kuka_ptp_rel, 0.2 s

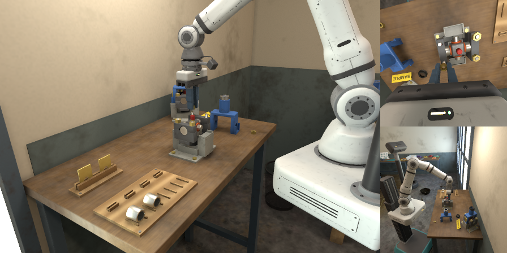R joints -33 19 109 0 53 -162, 460 263 152, 0 -1 -100, -27 96 -1, 16. Torso joints 484. Base. Camera -253 770 407, 77 -53 -36, -57 -82 -2

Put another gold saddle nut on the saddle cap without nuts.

PTP_REL {A1 -0.12, A2 0.42, A3 0.31, A4 -0.01, A5 -0.73, A6 0.13}
GRIP(0.1)
